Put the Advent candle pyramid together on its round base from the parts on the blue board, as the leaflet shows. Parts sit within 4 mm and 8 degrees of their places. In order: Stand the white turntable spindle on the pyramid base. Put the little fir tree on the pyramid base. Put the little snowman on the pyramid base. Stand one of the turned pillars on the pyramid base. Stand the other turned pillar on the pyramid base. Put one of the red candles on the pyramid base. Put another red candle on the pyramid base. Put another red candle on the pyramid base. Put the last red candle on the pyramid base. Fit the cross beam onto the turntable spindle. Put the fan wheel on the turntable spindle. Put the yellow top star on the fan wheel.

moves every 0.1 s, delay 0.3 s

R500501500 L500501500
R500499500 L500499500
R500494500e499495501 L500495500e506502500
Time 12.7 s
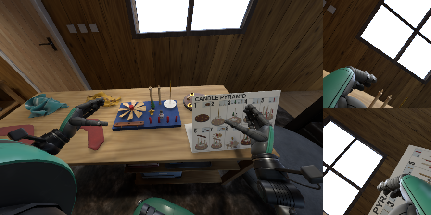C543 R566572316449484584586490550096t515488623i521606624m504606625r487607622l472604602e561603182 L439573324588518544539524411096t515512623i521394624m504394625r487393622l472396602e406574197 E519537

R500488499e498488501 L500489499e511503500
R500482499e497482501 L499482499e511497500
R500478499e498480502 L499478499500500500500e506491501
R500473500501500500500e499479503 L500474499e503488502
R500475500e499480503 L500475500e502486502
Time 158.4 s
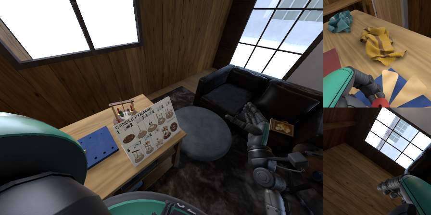C543 R575574325453484587588490546096t515488623i521606624m504606625r487607622l472604602e555607193 L339654313486593534593500538022t515472624i524435625m507436625r490460561l479460555e417599235 E522543

L531474536499512500500e492498509
L532475537500512499500i498508498r499499498l500499499e492499514
L532476537500512499500e492499517
L532477537499512500500e492498520
L532476538499512500500r500498499l500499499e491498523
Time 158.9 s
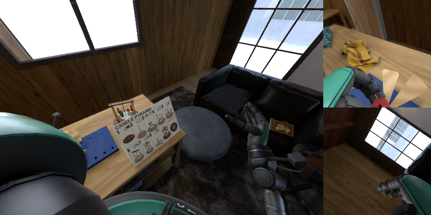C543 R575574324453484587588490546096t515488623i521606624m504606625r487607622l472604602e555607193 L354640329493594535599502517022t515473624i525435625m507436625r490459558l479460552e414598236 E522543

L532477538499511500500e491497525
L533478537500511500500e492497527
L533478538500512500500e493496529
L533479538499512500500e494495532
L533479538499512500500e495493534
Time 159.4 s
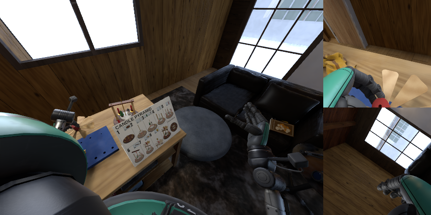C543 R575574324453484587588490546096t515488623i521606624m504606625r487607622l472604602e555607193 L371627348500594534600502496022t515473624i524435625m507436625r490457556l478458551e410598247 E522543

L534480538499512499500e497492535
L534481539499512499500e499491536
L534482539500512500500e501490537
L534482539500512500500e503489537
L535483539500512500500e505488537
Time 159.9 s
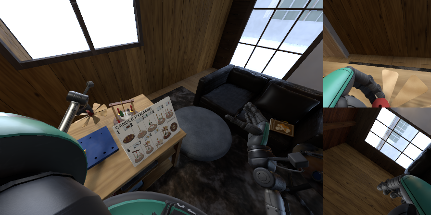C543 R575574324453484587588490546096t515488623i521606624m504606625r487607622l472604602e555607193 L388615368506595532597502475022t515473624i524435625m507436625r490457556l478458551e408595263 E522543

L535484539500513500500
L535487540500513500500
L535490540499514500500
L533498537499514500500
L528505531500514499500
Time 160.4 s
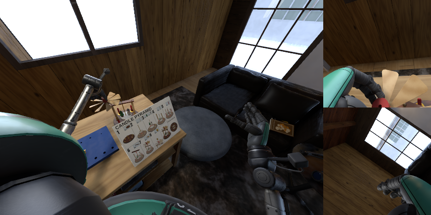C543 R575574324453484587588490546096t515488623i521606624m504606625r487607622l472604602e555607193 L406606388512595528589502455022t515473624i524435625m507436625r490457556l478458551e410589282 E522543

L518513520501510499500
L508516509501506500500
L502513502
hold
hold
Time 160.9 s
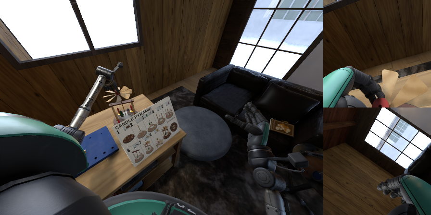C543 R575574324453484587588490546096t515488623i521606624m504606625r487607622l472604602e554607193 L420606405518596523577501436022t515473624i524435625m507436625r490457556l478458551e417584296 E522543

hold
hold
L500503499501500500500
L500505498
L500506497502500501500
L500506498
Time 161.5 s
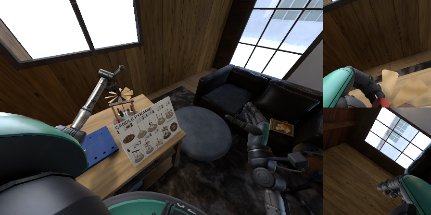C543 R575574324453484587588490546096t515488623i521606624m504606625r487607622l472604602e555607193 L421609406519596523576501434022t515473624i524435625m507436625r490457556l478458551e417585295 E522543

L500506499
L500504500
L500503500
L500503500
L500503500
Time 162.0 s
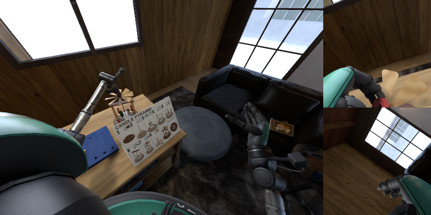C543 R575574324453484587588490546096t515488623i521606624m504606625r487607622l472604602e555607193 L421611405518595525575503434022t515473624i524435625m507436625r490457556l478458551e417587294 E522543

L500504500
L500505500
L500506500
L500507500
L500507500
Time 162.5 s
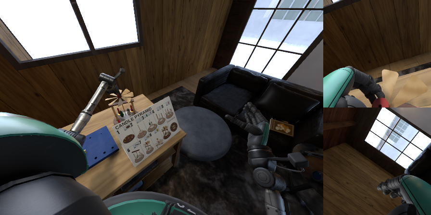C543 R575574324453484587588490546096t515488623i521606624m504606625r487607622l472604602e555607193 L421612405518595525575503434022t515473624i524435625m507436625r490457556l478458551e417587293 E522543

L500506500
L500505500
L500504499
hold
hold
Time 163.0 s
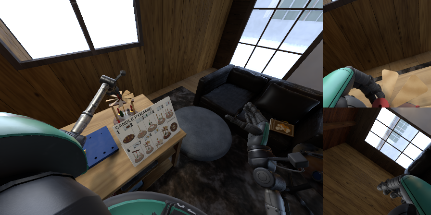C543 R575574324453484587588490546096t515488623i521606624m504606625r487607622l472604602e555607193 L421615405518595525575503434022t515473624i524435625m507436625r490457556l478458551e418587293 E522543

hold
Lt501492498i500504499m499504498
Lt499500500i500501500m500501500
Lt500501500i500499500m500499500
Lt500501500i500498500m501498500
Lt500501500i500497500m500497500
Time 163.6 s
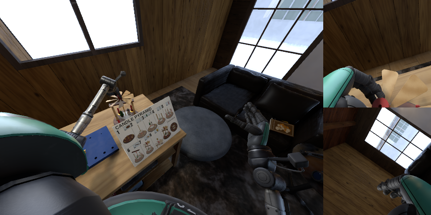C543 R575574324453484587588490546096t515488623i521606624m504606625r487607622l472604602e555607193 L421616405518595525575503434023t516474624i524435625m506436625r490457556l478458551e418588293 E522543

Lt500502500i500497500m500497500
Lt500507500i500493500m500491500r500501504l500501503
Lt500506500
Lr500502507l501502506
hold
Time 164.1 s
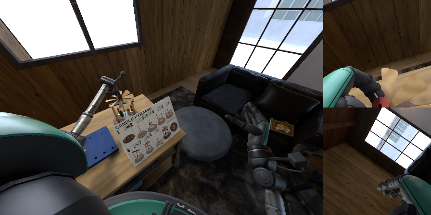C543 R575574324453484587588490546096t515488623i521606624m504606625r487607622l472604602e555607193 L421616405518595525575503434029t515476624i524431626m507432626r490457556l478458551e418588293 E522543

Lr500499503l500500503
Lm499500500r500500502l500500502
L499495499r500500502l500500502
L497485497
L491479489498501502500t500494500i499506500m500506500r500501502
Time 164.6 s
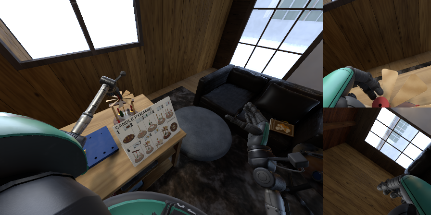C543 R575574324453484587588490546096t515488623i521606624m504606625r487607622l472604602e555607193 L421616405518595525575503434041t515481624i524426626m507425626r490458563l478460558e418588293 E522543

L484479476495502504500t500489500m500511500e478492491
L478488465493502507500t500495500i500506500m500506500
L474503459492502508500t500496500i500506500m500506500
L473516456491502508500i500502499m500502499
L474523456491503507500t500491498i499504499m500505498r500500498l501500499
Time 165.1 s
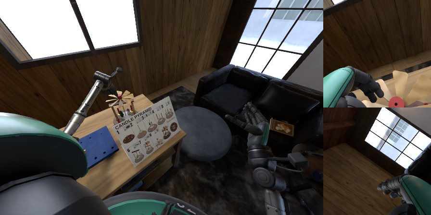C543 R575574324453484587588490546096t515488623i521606624m504606625r487607622l472604602e555607193 L416608398514597521574504433028t515474624i523431626m506432626r490460566l478460559e413586290 E522543

L475527457491503507500t500499500i500501500m500501500r500500499l501501501
L475529458492502507500t500494498i500504499m500503499l501500500
L475530458492502507500t500502501i500500501m500499501r500500501l500500501
L476531459492502507500t500496500i500501500m500502500e487498465
L476532460492502507500t500503501i500498501m500498501e489496466
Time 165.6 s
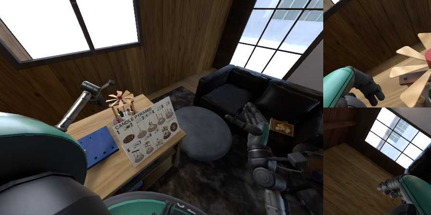C543 R575574324453484587588490546096t515488623i521606624m504606625r487607622l472604602e555607193 L403617375501600506571504429018t515469624i523436625m506436625r490460565l479461559e402587274 E522543

L476533460493502507500e492496467
L477534460493502507500i500499500e495496468
L478536461493502507500e496496470
L478536462493502507500e497496473
L478537463492502507500e497495476
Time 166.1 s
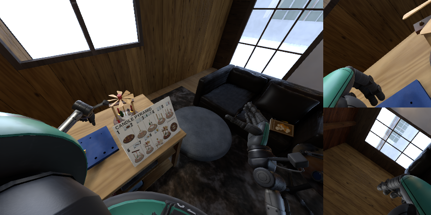C543 R575574325453484587588490546096t515488623i521606624m504606625r487607622l472604602e555607193 L389634352488599493567502426020t515471624i523436625m506436625r490460566l479461560e397587252 E522543

L479537465492502507500
L481535469493502507500
L486531476495502506500
L491525485497501504500
L495517493498500502500
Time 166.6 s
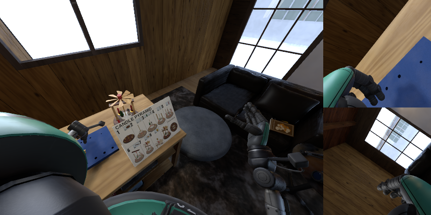C543 R575574324453484587588490546096t515488623i521606624m504606625r487607622l472604602e555607193 L378652333476595480564501423020t515471624i523436625m506436625r490460566l479461560e396585241 E522543

hold
hold
hold
hold
L497508499
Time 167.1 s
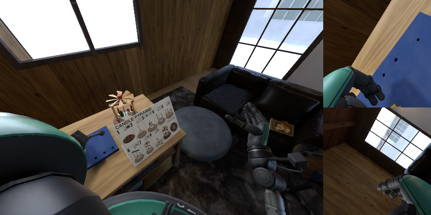C543 R575574324453484587588490546096t515488623i521606624m504606625r487607622l472604602e555607193 L375659328472593477564500423020t515471624i523436625m506436625r490460566l479461560e397586240 E522543

L495515498500501499500
L494518496
L495517497
L496515497500500500500
L497512497t500497500i500502500m500503500e499499502
L498509498t500495500i500504500m500505500
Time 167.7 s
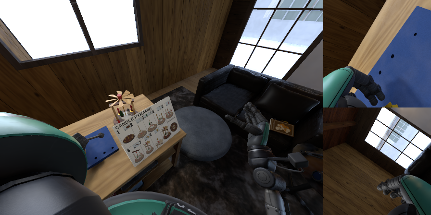C543 R575574324453484587588490546096t515488623i521606624m504606625r487607622l472604602e555607193 L373665327473593477563500422020t515471624i523436625m506436625r490460566l479461560e398587240 E522543

L498505499i500504500m500505500
Lt500496500i500505500m500505500
Lt500496500i500505500m500505500
Lt500496500i500505500m500505500
Lt500496500i500505500m500506500
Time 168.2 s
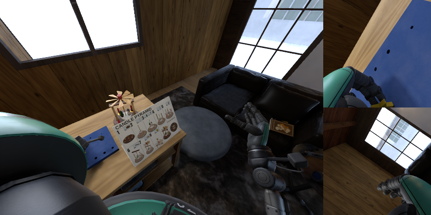C543 R575574325453484587588490546096t515488623i521606624m504606625r487607622l472604602e555607193 L372669326473593477563499422012t515467624i523439625m506440626r490460566l479461560e399588241 E522543

Lt500499499i500501499m500501499
Lt500494498i500502499m500502498r500500499l500500499
Lt501489496i499503498m500503497r500500497l500500497
Lt501488496i499505498m500505497l501500497
L500497500r500500497
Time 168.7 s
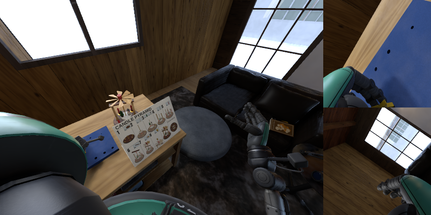C543 R575574325453484587588490546096t515488623i521606624m504606625r487607622l472604602e555607193 L371669326473593477563500422005t515465624i524444625m506445625r490460566l479461560e398587241 E522543

L500488501r500500497l501499498
L501477503l500500498
L504468507500502500500r500500497l500500498
L509462514500503500500r500500497l500500498
L514459523500504500500e488489510
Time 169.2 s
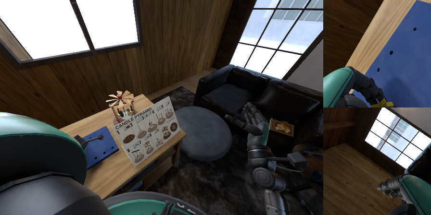C543 R575574325453484587588490546096t515488623i521606624m504606625r487607622l472604602e555607193 L372665326473593477563500422004t516463624i524444625m507445625r490460562l479460556e398587240 E522543

L518459529500504500500r500499497l500499498e489491518
L520461532500504500500e491494523
L522464533500504500500e494496528
L522465534500504500500r499499499l500499499e495495532
L523466536500504499500
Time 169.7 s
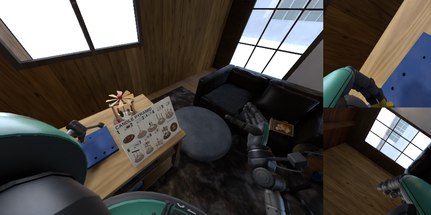C543 R575574325453484587588490546096t515488623i521606624m504606625r487607622l472604602e555607193 L378645337471594480558500419004t516463624i524444625m507445625r490460558l479460553e393582242 E522543

L523467536500504499500
L524468536500504500500r500498499l500500499
L525468537500504500500
L525469538500504500500
L525470539500504499500
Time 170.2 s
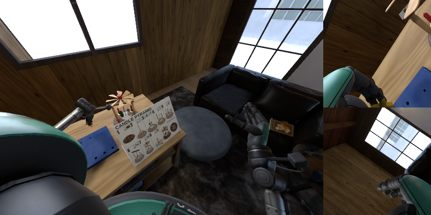C543 R575574325453484587588490546096t515488623i521606624m504606625r487607622l472604602e555607193 L389627355470594482552500415004t516463624i524444625m507445625r490459557l478458552e391580258 E522543

L525472539501505499500
L526473539501505499500
L527474539501505500500
L527475540501505500500
L528477541501505499500
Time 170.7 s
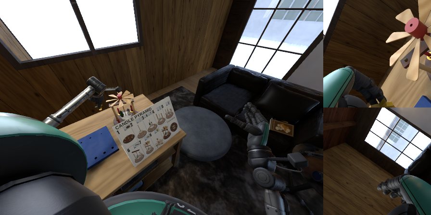C543 R575574324453484587588490546096t515488623i521606624m504606625r487607622l472604602e555607193 L402611375469594484546500411004t516463624i524444625m507445625r490457556l478459551e395576280 E522543

L528479542501505499500
L528486541501506500500
L525496538501506500500
L519507528501505500500
L510515514
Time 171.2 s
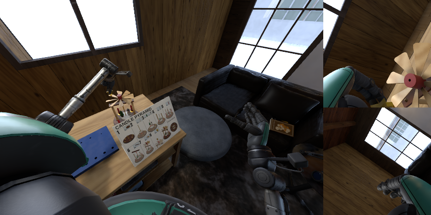C543 R575574324453484587588490545096t515488623i521606624m504606625r487607622l472604602e555607193 L415598396468594486539500408004t516463624i524444625m507445625r490457556l478459551e409573300 E522543

L503516504
hold
hold
hold
L501502500501501500500
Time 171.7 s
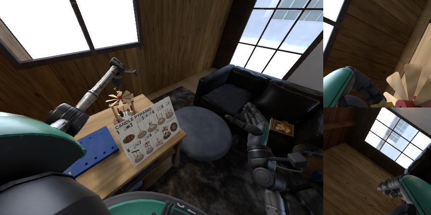C543 R575574324453484587588490546096t515488623i521606624m504606625r487607622l472604602e555607193 L422602406467594489533500406004t516463624i524444625m507445625r490457556l478459551e420572308 E522543

hold
L500501500
L499502500
L499504500500502499500
L499507501500504499500
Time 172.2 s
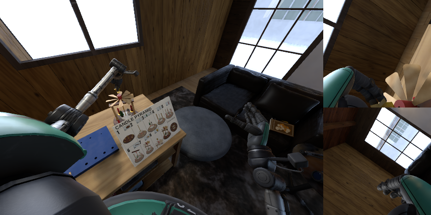C543 R575574324453484587588490546096t515488623i521606624m504606625r487607622l472604602e555607193 L422602405467594490533501405004t516463624i524444625m507445625r490457556l478459551e419573307 E522543

L499507501500504500500
L498506500500503500500
hold
hold
hold
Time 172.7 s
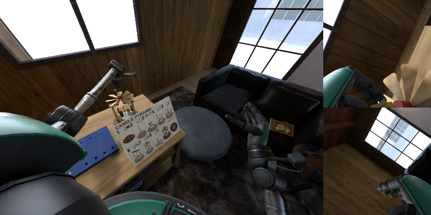C543 R575574324453484587588490546096t515488623i521606624m504606625r487607622l472604602e555607193 L421604406467594491528501404004t516463624i524444625m507445625r490457556l478459551e418573306 E522543

hold
L500501500
L500503500500500501500
L500504500
L501504500
L501503500
L500503500
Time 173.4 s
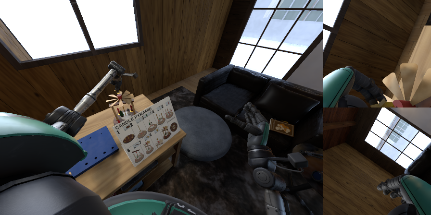C543 R575574324453484587588490546096t515488623i521606624m504606625r487607622l472604602e555607193 L421605406467594492527501404004t516463624i524444625m507445625r490457556l478459551e418573306 E522543

L500503500
L500504500
L500505500
L500506500
L500506500
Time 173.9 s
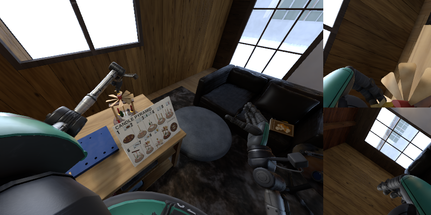C543 R575574324453484587588490546096t515488623i521606624m504606625r487607622l472604602e555607193 L421606406467594492527501404004t516463624i524444625m507445625r490457556l478459551e418574306 E522543

hold
hold
hold
Lt501495498i499503499m500502499
Lt499500500i500501500m500501500
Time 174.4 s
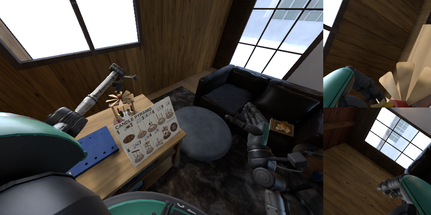C543 R575574325453484587588490546096t515488623i521606624m504606625r487607622l472604602e555607193 L421608406467594492527501404004t516463624i524444625m507445625r490457556l478459551e418574306 E522543

Lt500501500i500499500m500499500
Lt500501500i500498500m500498500
Lt500502500i500497500m500497500
Lt500502500i500497500m500497500
Lt500505500i500495500m500494500r500502504l500501503
Li500495500r500501504
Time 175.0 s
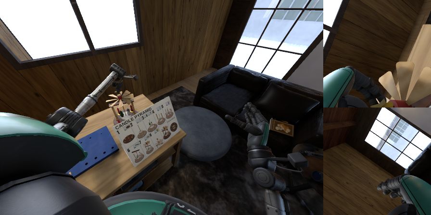C543 R575574325453484587588490546096t515488623i521606624m504606625r487607622l472604602e555607193 L421608406467594492527501404007t515465624i524443625m507443625r490457556l478459551e418574306 E522543

Lm500496500r500502507l501502506
hold
L502496501r500500503l500500503
L505487502r500500502l500500502
L507477501r500500502
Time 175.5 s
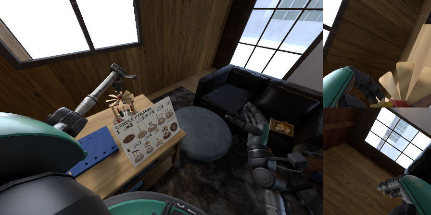C543 R575574324453484587588490546096t515488623i521606624m504606625r487607622l472604602e555607193 L421608406467594492527501404018t515470624i524436625m507437625r490459560l478460554e418574306 E522543

L506471498t500501500
L496474488r500500502l501500501
L481483474l501500501e469496484
L468492464
L462498460
